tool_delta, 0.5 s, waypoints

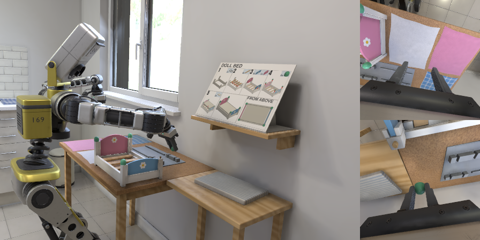R -11 405 1449, 37 87 31, -64 0 77, 25. L -471 306 1746, 7 100 5, -61 0 80, 60. Base. Camera 547, 1 18 98, 100 -6 0

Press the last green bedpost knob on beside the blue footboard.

R545491464501500502475 B500500500
